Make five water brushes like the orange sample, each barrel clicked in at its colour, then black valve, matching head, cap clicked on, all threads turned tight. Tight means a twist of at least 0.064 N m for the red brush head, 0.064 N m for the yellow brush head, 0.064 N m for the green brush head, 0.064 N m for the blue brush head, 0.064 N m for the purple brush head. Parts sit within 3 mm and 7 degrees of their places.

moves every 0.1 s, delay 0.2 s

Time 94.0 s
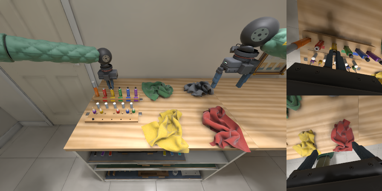C540 R594572349500600500600500503110e688546270 L444608396500600500600500500011e346520322

L498500499500500500512
hold
hold
hold
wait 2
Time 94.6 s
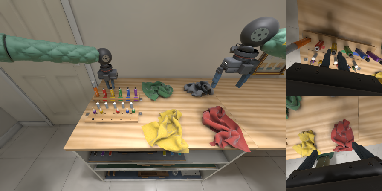C540 R594572349500600500600500503110e688546270 L443608396500600500600500500023e345520322

L499492498
L499483497
L495480488
L489485474e487496485
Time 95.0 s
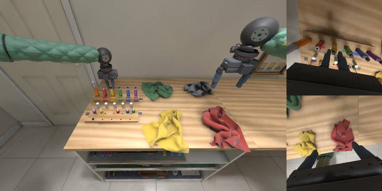C540 R594572349500600500600500503110e688546270 L443606396500600500600500500023e345520322

L483494462e478500477
L479502454e474505473
L478511451500500500500e474509472
L478515452e475513472
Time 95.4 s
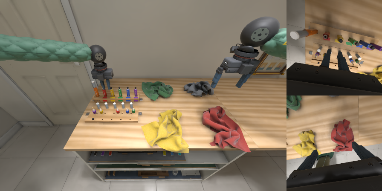C540 R594572349500600500600500503110e688546270 L438602384500600500600500500023e339518314

L479518453e474516471
L480520454e476518472
L480524455e479519473
L481528459e481520475
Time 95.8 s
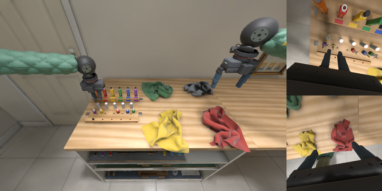C540 R594572350500600500600500503110e688547270 L430609365500600501600500500023e327523300

L485528468e487518483
L491525480e495512494
L496518491e500507502
L499509497e501505504
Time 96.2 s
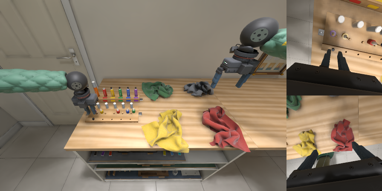C540 R594572350500600500600500503110e688547271 L423621350500600500600500500023e318531289

L500501499
hold
hold
hold
